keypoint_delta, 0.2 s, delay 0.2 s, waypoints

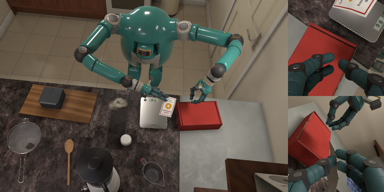R 167 1131 696, 93 21 -31, 4 -88 -47, 0, tips 0 -7 144, 12 6 146, -12 6 146. L 333 1148 701, -37 91 -18, -47 -1 88, 6, tips 0 12 145, 12 -11 146, -12 -11 147. Base. Camera 1317, 4 85 53, 100 -4 0

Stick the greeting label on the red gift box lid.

R593517473510486527509486526t500507497i500494497m500492497 L564493449496499534483499520t500501500i500500500m500500500 B500499500
